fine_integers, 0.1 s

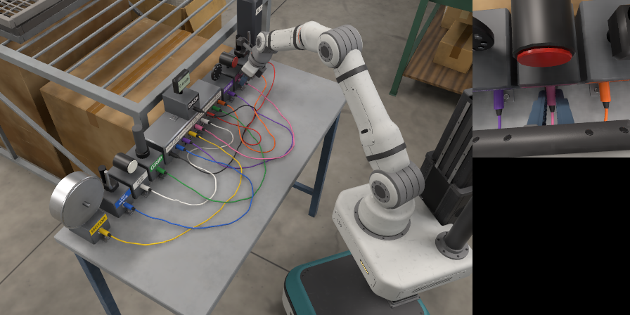R 264 -691 880, 28 -32 -91, -74 -67 1, 13. Base. Camera 711 588 1956, -21 -63 -75, -95 31 0
26424,-69142,87993,26499,-11793,5839,1250,0,0,0

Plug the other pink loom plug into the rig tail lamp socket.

26269,-68993,87975,26511,-11798,5823,2750,3,-3,6
